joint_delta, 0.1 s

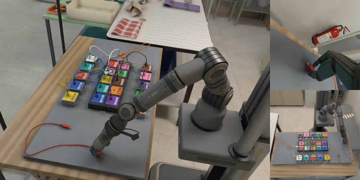R joints -55 31 -28 105 -113 -12 93, 501 272 36, 25 -18 -95, 59 81 0, 3, tips 13 28 104, 13 51 105, 6 37 56. Torso joints 523. Base. Camera 348 775 780, 6 -77 -63, -99 -15 9

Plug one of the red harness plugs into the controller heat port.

R598544514422520296547497t501503499i501497499m500500500 B500500500
